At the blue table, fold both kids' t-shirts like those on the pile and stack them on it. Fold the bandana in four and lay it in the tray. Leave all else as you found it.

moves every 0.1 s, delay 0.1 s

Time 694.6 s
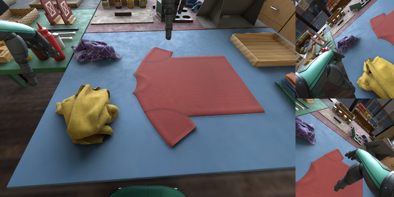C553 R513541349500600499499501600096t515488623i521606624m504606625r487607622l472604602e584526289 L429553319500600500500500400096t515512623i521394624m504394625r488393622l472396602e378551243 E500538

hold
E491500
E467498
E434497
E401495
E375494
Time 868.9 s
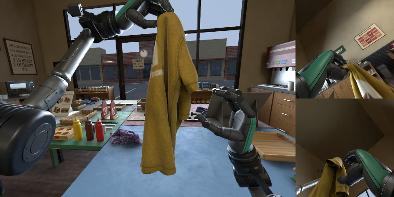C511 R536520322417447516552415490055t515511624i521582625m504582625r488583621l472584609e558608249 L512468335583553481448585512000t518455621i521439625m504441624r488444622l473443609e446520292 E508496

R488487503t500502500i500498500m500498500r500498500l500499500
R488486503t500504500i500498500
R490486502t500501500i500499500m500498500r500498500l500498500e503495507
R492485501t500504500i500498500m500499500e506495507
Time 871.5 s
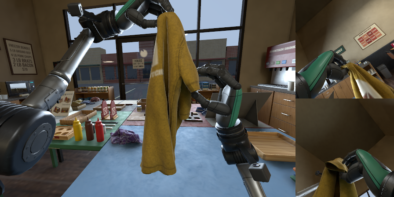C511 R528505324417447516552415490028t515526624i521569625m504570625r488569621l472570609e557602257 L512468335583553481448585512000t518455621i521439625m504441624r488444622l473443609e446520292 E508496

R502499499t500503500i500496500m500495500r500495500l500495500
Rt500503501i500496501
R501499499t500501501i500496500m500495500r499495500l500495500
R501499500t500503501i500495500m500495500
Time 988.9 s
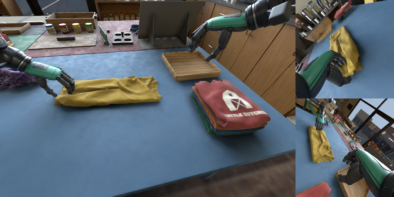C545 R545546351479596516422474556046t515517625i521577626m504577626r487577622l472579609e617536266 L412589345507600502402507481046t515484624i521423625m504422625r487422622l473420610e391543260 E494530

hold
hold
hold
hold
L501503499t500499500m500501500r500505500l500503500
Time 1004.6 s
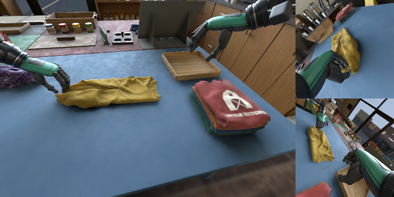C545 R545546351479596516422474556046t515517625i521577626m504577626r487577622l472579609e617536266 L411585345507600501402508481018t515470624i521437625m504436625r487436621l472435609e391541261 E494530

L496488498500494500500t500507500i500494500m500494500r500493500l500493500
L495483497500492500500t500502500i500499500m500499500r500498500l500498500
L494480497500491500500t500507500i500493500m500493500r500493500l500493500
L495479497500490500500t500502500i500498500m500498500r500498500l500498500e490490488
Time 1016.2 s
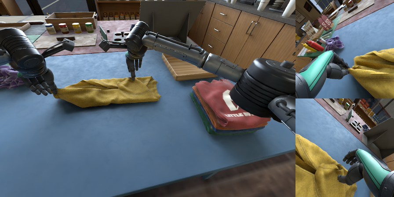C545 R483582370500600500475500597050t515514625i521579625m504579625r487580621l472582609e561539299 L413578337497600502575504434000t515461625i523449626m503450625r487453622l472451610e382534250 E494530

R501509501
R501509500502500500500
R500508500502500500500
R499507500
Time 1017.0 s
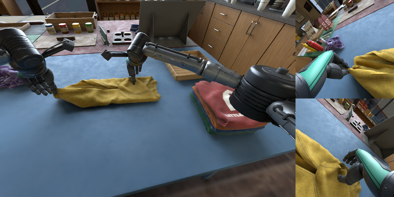C545 R483588371499600503475497597050t515514625i521579625m504579625r487580621l472582609e561542298 L413578337497600502575504434000t515461625i523449626m503450625r487453622l472451610e382534250 E494530

hold
R500500499t500503500m500499500r501495500l500496500
R500500498t500508499i500497500m500498500r501494500l500494500
R501500498t500504500i500498501r500499500l500499500
R501499498t500505500i500495500m500495500r500496500l500497500
R501499498t500503500i500495500m500495500r500496500l500496500
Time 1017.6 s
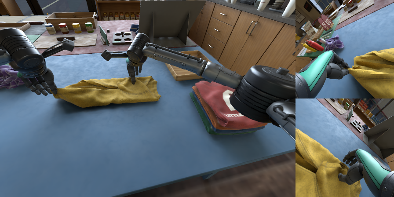C545 R483589370499600503475497597043t515520624i521578625m504578625r488576621l472578609e562543298 L413578337497600502575504434000t515461625i523449626m503450625r487453622l472451610e382534250 E494530

R500499498t500504500i500494500m500495500l500493500
R501500498t499504500i500495500m500495500r500496500l500496500
R501500498t499504500i500495500m500495500r500496500l500495500
R501500498t500504500i500494500m500495500r500496500l500495500
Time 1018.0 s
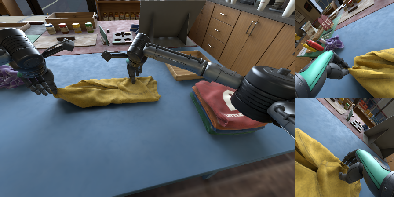C545 R483588369499600503475497597033t515523625i521571626m504572625r488571621l472572610e563543298 L413578337497600502575504434000t515461625i523449626m503450625r487453622l472451610e382534250 E494530

R501499498t500505500i500495500m500495500r500496500l500495500
R501499497t500505500i500495500m500495500r500496500l500494500
Rt500505500i500494500m500495500r500493500l500494500
R500500498t500505500m500495500r500496500l501494500
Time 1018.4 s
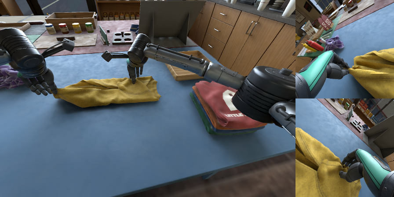C545 R483588369499600503475497597022t515529625i521565626m504565625r488566621l472566610e563543298 L413578337497600502575504434000t515461625i523449626m503450625r487453622l472451610e382534250 E494530

R500500498t500505500i500494500m500495500r500496500
Rt500505500i500494500m500494500r500496500l500494500
Rt500505500i500494500m500494500r500496500l500494500
Rt500506500i500493500m500494500r500496500l500494500
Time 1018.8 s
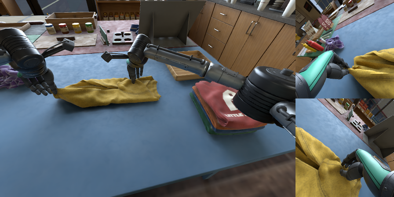C545 R483588368499600503475497597010t515534625i521559626m504559626r488561621l473560610e564543298 L413578337497600502575504434000t515461625i523449626m503450625r487453622l472451610e382534250 E494530

Rt500506499i500493499m500494499r500496500l500494500
Rt500506500i500493499m500494500r500496500l500494500
Rt500507499i500493498m500494499r500495500l500495499
Rt500508499m500494499r500495500
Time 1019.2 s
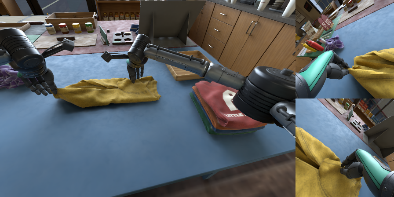C545 R483588368499600503475497597001t515537625i522553626m504553626r488556621l472552610e564543298 L413578337497600502575504434000t515461625i523449626m503450625r487453622l472451610e382534250 E494530

Rt500510497i499494498m500497498r500493500
Rt501517495i498491497m501496498
Rt502523491i498487495m501495497
hold
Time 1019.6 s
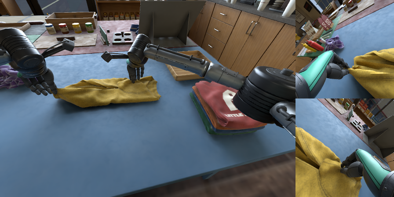C545 R483588368499600503475497597000t515538626i522552626m504551626r488548622l472549609e564543298 L413578337497600502575504434000t515461625i523449626m503450625r487453622l472451610e382534250 E494530

hold
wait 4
R501495498
R501490496
R501485494
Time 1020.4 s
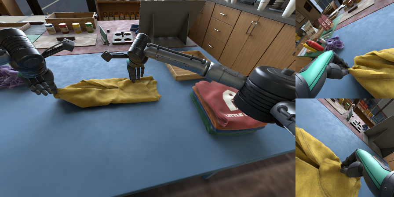C545 R484587367499600503475497597000t515539625i522552626m504551626r488547621l472549609e564543298 L413578337497600502575504434000t515461625i523449626m503450625r487453622l472451610e382534250 E494530

R501482492e505490500
R501481492
R501481492
R501485493
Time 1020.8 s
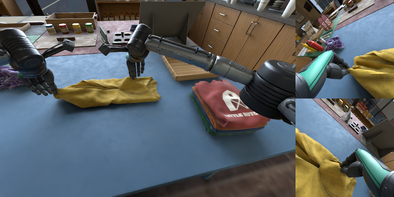C545 R484580365499600503475496597000t515539625i522552626m504551626r488547621l472549609e566539298 L413578337497600502575504434000t515461625i523449626m503450625r487453622l472452610e382535250 E494530

R501489496
R500494498
R500497499
hold
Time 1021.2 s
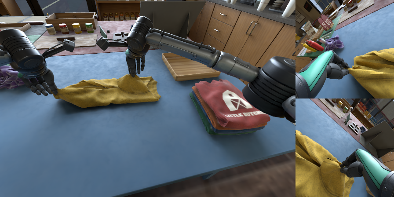C545 R484576363499600503475497597000t515539625i522552626m504551626r488547621l472549609e567538298 L413578337497600502575504434000t515461625i523449626m503450625r487453622l472451610e382535250 E494530

hold
R501496497501501501500 L500498499501501500500
R502492494502501501500 L500496499502502500500
R502488491503501501500 L501493499503504501500
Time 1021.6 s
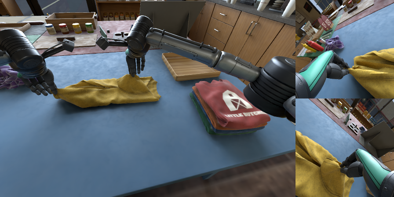C545 R484575362499600504476496597000t515539625i522552626m504551626r488547621l472549609e568538298 L413578337497600503575504434000t515461625i523449626m503450625r487453622l472451610e382534250 E494530

R502486489503500501500 L501491500503505501500
R504484488504501502500 L500489500504506501500
R504482488504501502500 L500488500504506501500
R504479487505501502500e511491498 L500487499505507501500
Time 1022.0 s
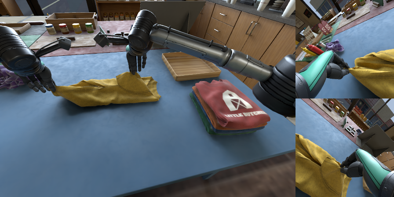C545 R486569358496599510477490597000t515539625i522552626m504551626r488547621l472549609e572536297 L413574337496600509569509429000t515461625i523449626m503450625r487453622l472452610e381534247 E494530

R504477488505501502500e510490498 L501485499506508501500
R504476489505501502500e510491497 L501484500506508501500
R504476490505501502500 L501483501506508500500
R504476493505502502500 L500483500506508500500
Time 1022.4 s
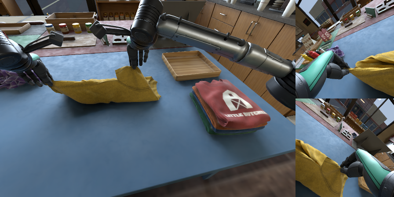C545 R487558353493598518479480596000t515539625i522552626m504551626r488547621l472549609e577532296 L413567338496598518560517421000t515461625i523449626m503450625r487453622l472452610e378533241 E494530

R503477495505502502500 L500483500506508500500
R503476498506501502500 L501480502506508500500
R504475500506501502500 L501479503506509500500
R504474500506502502500 L501476504507510500500
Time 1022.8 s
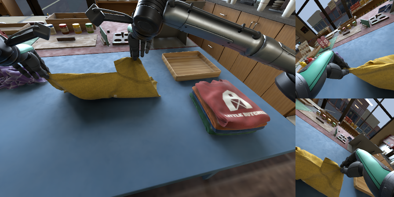C545 R489549352491596526482473595000t515539625i522552626m504551626r488547621l472549609e579530295 L414560339498597526551523417000t515461625i523449626m503450625r487453622l472452610e377532237 E494530

R504472501506503502500e502488499 L501473506507510500500
R504470501507502502500e503487498 L502470508508510500500
R504470502507502502500e502489498 L502468510508510500500
R504468503507502503500e501490498 L502465511509511499500
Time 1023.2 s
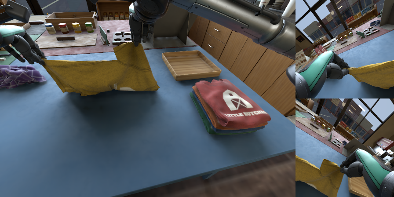C545 R490537353489593535486463592000t515539625i522552626m504551626r488547621l472549609e580526294 L415548342503593536538532413000t515460625i523449626m503450625r487453622l472452610e376531234 E494530

R505469503507503503500e502490498 L502466511509511499500
R505468503507503502500 L502465512508511499500
R504469504507503502500 L503465513508511498500
R504469504507502502500 L502466513508510498500
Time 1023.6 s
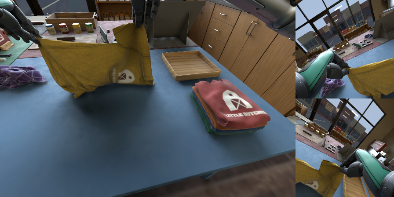C545 R492523355487588545491454588000t515540625i522552626m504551626r488547621l472549609e580521294 L416533348510588546524542413000t515460625i523449626m503450625r487453622l472452610e376529234 E494530

R505470504507502502500 L502467513508510498500e502493505
R505471503506502501500 L503468512507510499500
R504473503506502501500 L503469511507509499500
R504474504506502501500 L502472511506508498500
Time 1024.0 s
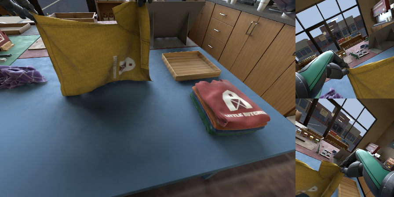C545 R494511357486584553495446584000t515540625i522552626m504551626r488547621l472549609e580518293 L417519353519583552512551415000t515460625i523449626m503450625r487453622l472452610e377527236 E494530

R504475505505501501500 L502473512506507498500
R504475505505501501500e500489497 L503472512506507499500
R504473505505502501500 L503472511505507499500
R505473505505502501500 L503470512506507498500
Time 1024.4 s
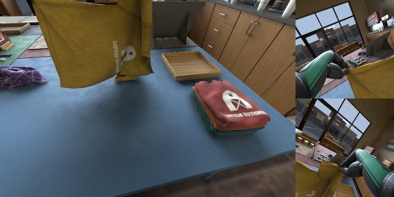C545 R495500360486579560497440580000t515540625i522552626m504551626r488547621l472549609e579514293 L418507359527578557504558418000t515460625i523449626m503450625r487453622l472452610e379525241 E494530

R505473506505501500500 L503471513506507498500
R504473507505501500500 L503472513505507498500
R504474507505501501500 L504471513505507498500
R504475507504501501500 L504471513505507498500
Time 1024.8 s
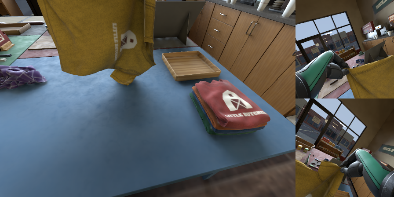C545 R497489363487575565499434575000t515540625i522552626m504551626r488547621l472549609e577510292 L420495364535573559497563423000t515460625i523449626m503450625r487453622l472452610e382523249 E494530

R505474507504501501500 L504472513505507499500
R504474506505502500500e495488497 L503473513505507498500e515489518
R504476507505502500500 L503473513505506498500
R504476506504501500500 L502474512505505498500
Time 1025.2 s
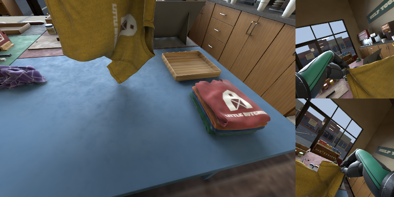C545 R499478366488570570501430571000t514540625i522552626m504551626r488547621l472549609e575506291 L422482370543568559490569428000t515460625i523449626m503450625r487453622l472452610e389519257 E494530

R504477506504501500500 L503475511504505498500
R503479506504501501500 L503477511504505499500
R503481506503501501500 L503479511504505499500
R503483506503500500500 L503480510503504498500
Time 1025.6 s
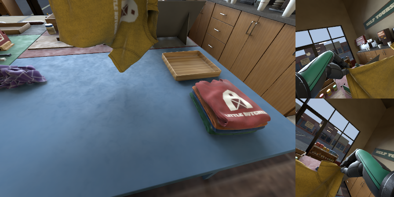C545 R500468369489567574503426567000t514540625i522552626m504551626r488547621l472549609e572502290 L423472375549564559486573433000t515460625i523449626m503450625r487453622l472452610e398513265 E494530

R503484505503500500500 L503482509503503498500
R503486504502501500500 L502484507503503499500
R502488503502501500500 L502487506
R501491502 L502490505501501500500
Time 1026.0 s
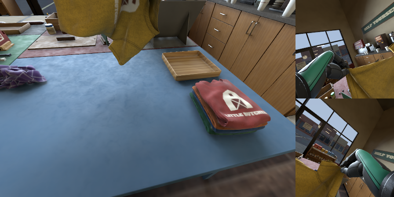C545 R501462372490565576503424565000t514540625i522552626m504551626r488547621l472549609e570500290 L424465378554560559484576437000t515460625i523449626m503450625r487453622l472452610e409506270 E494530

R501493502 L502493503501501500500e532473502
R501496501501500500500 L502497501501501500500e523482500
L501498500e509493500
hold
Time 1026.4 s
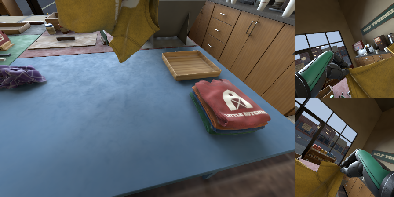C545 R502459373490564577503423564000t514540625i522552626m504551626r488547621l472549609e568499289 L425463379554560559483577438000t515460625i523449626m503450625r487453622l472452610e420496272 E494530

hold
hold
hold
hold
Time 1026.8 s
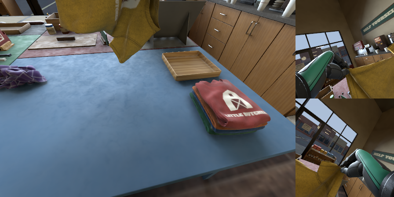C545 R502460373490563577503423564000t514540625i522552626m504551626r488547621l472549609e569499290 L425463380554560559483577438000t515460625i523449626m503450625r487453622l472452610e421496272 E494530

R501499500
hold
hold
hold
hold
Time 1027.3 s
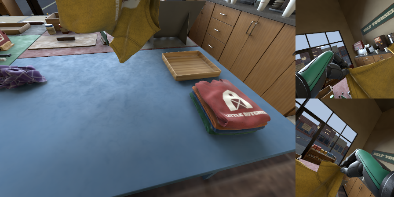C545 R502460373490563577503423564000t514540625i522552626m504551626r488547621l472549609e569499290 L425463380554560559483577438000t515460625i523449626m503450625r487453622l472452610e421496272 E494530

hold
hold
R502503505 L501502505501498500500e495505502
R504506511501500500500 L503505511503496501500e488515505
R506509516502500500500e505506501 L505509516504495502500e485522504
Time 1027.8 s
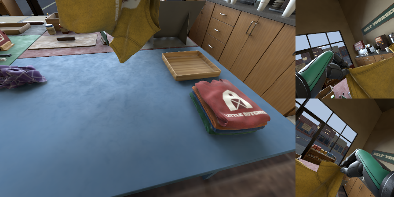C545 R503460374490563577503423564000t514540625i522552626m504551626r488547621l472549609e569499290 L426463381553559561484577438000t515460625i523449626m503450625r487453622l472452610e420497272 E494530

R507511518503500500500 L506511518504494502500e487523504
R508511518503500500500 L507510517505493501500e489520505
R508514518503500500500 L508513517505492502500e492519505
R508517520 L508518519505492502500e494519506
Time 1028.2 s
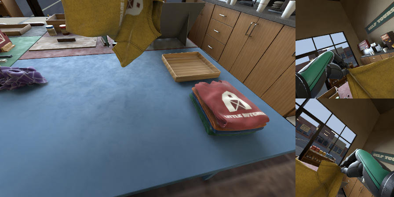C545 R505466382490560579503421561000t514540625i522552626m504551626r488547621l472549609e571502291 L428468389545557569488581442000t515460625i523449626m503450625r487453622l472452610e414506274 E494530

R507513520503500500500 L509514519505493502500e497514503
R507515516503500500500 L508516515504494502500e497512503
R506514512 L507514512504495501500
R504513508502500500500 L504513508503496501500
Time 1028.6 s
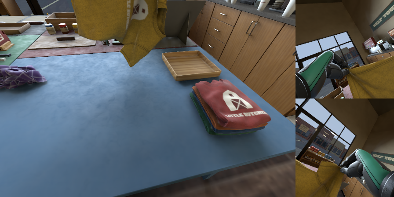C545 R508472390490558581503419558000t514540625i522552626m504551626r488547621l472549609e572507292 L431475397536553576490584446000t515460625i523449626m503450625r487453622l472452610e413512276 E494530

R502513506 L502514506502497501500
R501511501 L500511501
R500510496499500500500 L500509495499500500500
R499508489 L499508489498501499500
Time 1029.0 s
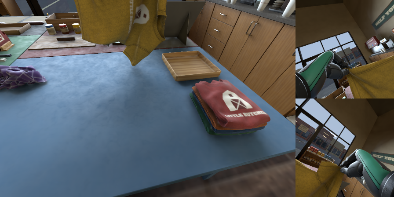C545 R509478392490557582503418557000t514540625i522552626m504551626r488547621l472549609e574511293 L432480399533552579492585448000t515460625i523449626m503450625r487453622l472452610e411517276 E494530

R499507485498500500500 L498508485498502499500
R498508482497500500500 L498508482497503500500
R498508480497500500500 L498508480496503500500
R498508479497500500500 L498508478496502500500
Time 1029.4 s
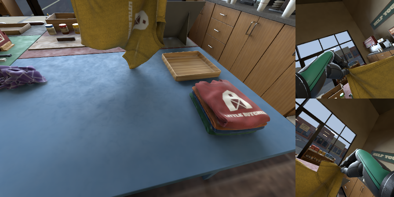C545 R509482386490559580503420560000t514540625i522552626m504551626r488547621l472549609e578513293 L431484392536555576491583445000t515460625i523449626m503450625r487453622l472452610e403520272 E494530

R498509478497500500500e510498496 L498508477496502500500
R498509478497500500500e510499496 L498509477496503500500e481503483
R498510479496500500500 L498511479496502501500
R498511480496500500500 L498510479497502501500
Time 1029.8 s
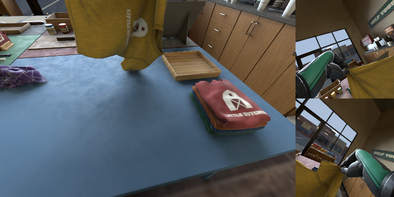C545 R508486376490562578503422563000t514540625i522552626m504551626r488547621l472549609e582513291 L430489383538559572489580440000t515460625i523449626m503450625r487453622l472452610e394522264 E494530

R498515480496500500500 L498514480496502501500
R499516480497499500500 L498515480496501500500
R498517479496499500500 L498517479496501501500
R498517479496499499500 L498517478497502501500
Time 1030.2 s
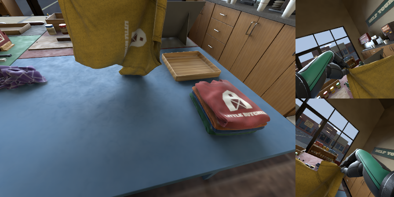C545 R507492368489566574503425567000t514540625i522552626m504551626r488547621l472549609e586515290 L429495375538563568488576437000t515460625i523449626m503450625r487453622l472452610e388525257 E494530

R497518478496499499500e508503497 L498518478497502501500
R498519478496499499500e509502496 L498519478496501501500e487504479
R498519479495498499500e507503497 L498519478495501501500
R498519479495498499500e507503497 L498517479495501501500
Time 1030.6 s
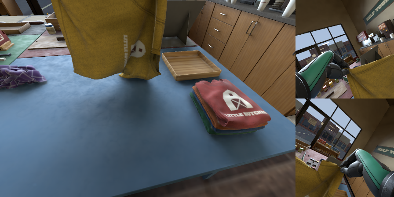C545 R506500358489570570501429571000t514540625i522552626m504551626r488547621l472549609e589517289 L429503365538566564486573433000t515460625i523449626m503450625r487453622l472452610e382527248 E494530

R499519480495498499500 L498520480495501501500
R498518481495498499500 L499518480496501501500
R498518482495499499500 L499517481495502501500
R498518482495498499500 L498517482495501502500
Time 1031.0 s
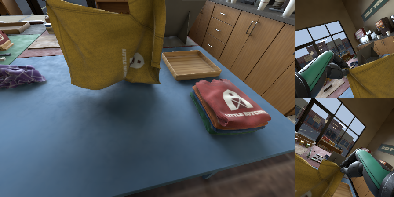C545 R505508350488575565498434575000t514540625i522552626m504551626r488547621l472549609e592518288 L428511356538571560484569429000t515460625i523449626m503450625r487453622l472452610e378529240 E494530

R498517482495498499500 L498517482495501502500
R499517483494498499500 L499517482495501502500
R499517483494498499500 L499517483494501502500
R498517483494497499500 L498517483494500502500
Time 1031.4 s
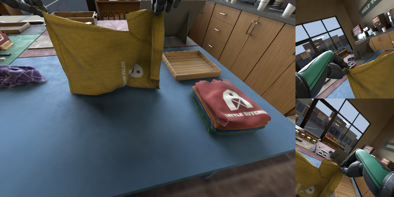C545 R505516342487580559495440580000t514540625i522552626m504551626r488547621l472549609e594521287 L427519349537576554481563424000t515460625i523449626m503450625r487453622l472452610e375530233 E494530

R498518483494497498500e503502498 L499518482494500503500
R498518483493497498500e503501498 L499518482494501503500
R498518482493498498500e503502499 L499518482494501503500
R498520482493498498500e502502499 L498520482493501503500
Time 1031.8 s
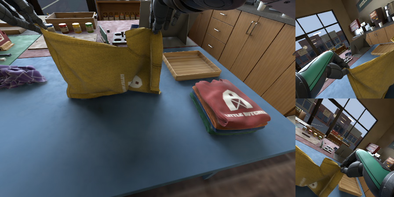C545 R504524334486585551490448585000t514540625i522552626m504551626r488547621l472549609e595522287 L426527341534581547479555419000t515460625i523449626m503450625r487453622l472452610e374530227 E494530

R498521481492497498500e502504499 L498520481493501504500
R498522480492497498500e502506500 L499520480492501504500
R498523479492498498500e500506501 L499520480492500505500
R498524479491498498500e500505501 L499521480492500505500
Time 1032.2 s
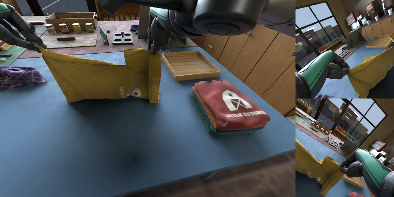C545 R503534326487590541485458589000t514540625i522552626m504551626r488547621l472549609e596524287 L426536333530588538475545414000t515460625i523449626m503450625r487453622l472452610e373531221 E494530

R497521481491497498500 L498520482493501505500
R498514488494498498500 L499513488495501503500
hold
L500500499
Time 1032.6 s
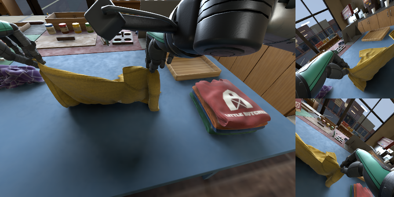C545 R503541319489594532482467593000t514540625i522552626m504551626r488547621l472549609e596526287 L425543326525592530473537411000t515460625i523449626m503450625r487453622l472452610e373531216 E494530

hold
hold
hold
hold
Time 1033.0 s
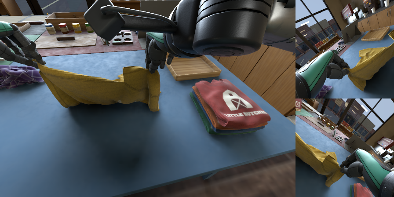C545 R503541319489594531482467593000t514540625i522552626m504551626r488547621l472549609e596526287 L425543326525592530473537411000t515460625i523449626m503450625r487453622l472452610e373531216 E494530

hold
hold
R500509492497499499500 L499508492497501503500
R499518484493498498500 L499518484493501505500
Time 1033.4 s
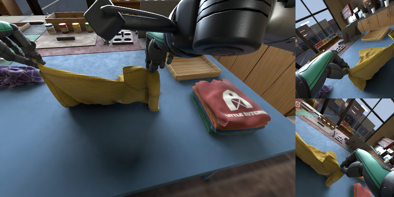C545 R503542319489594531482467593000t514540625i522552626m504551626r488547621l472549609e596526287 L425543326525592530472536411000t515460625i523449626m503450625r487453622l472452610e373531216 E494530

R498520482492498498500 L499521481492501506500
R498517484492498497500 L500521481493501505500
R498515486492498497500 L499521481494501505500
R498514487492498497500 L499522481494501505500
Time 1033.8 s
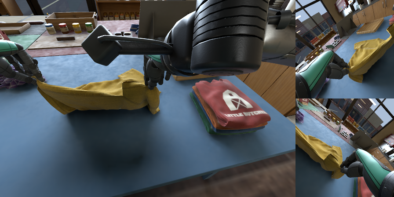C545 R502550311492598520478479595000t514540625i522552626m504551626r488547621l472549609e595528288 L425553317518596519469524408000t515460625i523449626m503450625r487453622l472452610e373531212 E494530

R498513487492498497500 L500523481493502506500
R499513487492498497500 L500523480493502506500
R499512488493498497500 L500523480493502506500
R499512488493498497500e498499501 L500523480494502505500
